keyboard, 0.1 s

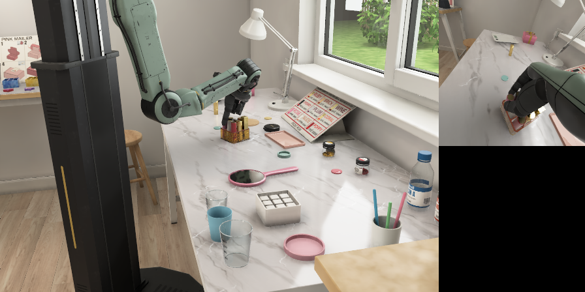R 8 476 1604, -36 93 7, 17 -1 99, 7, tips 20 38 149, 21 74 150, 8 54 76, -14 50 68. Base. Camera 553, -1 34 94, 100 3 0

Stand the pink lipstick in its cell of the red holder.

> thumb 0 -2 0 index -1 1 0
